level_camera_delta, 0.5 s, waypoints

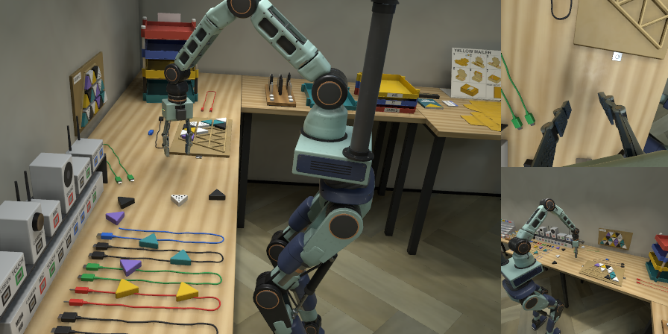R -215 708 1605, 0 100 1, 91 0 42, 64. Base. Camera 788, 3 43 90, 100 -7 0

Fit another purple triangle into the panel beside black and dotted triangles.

R437500313499476500500
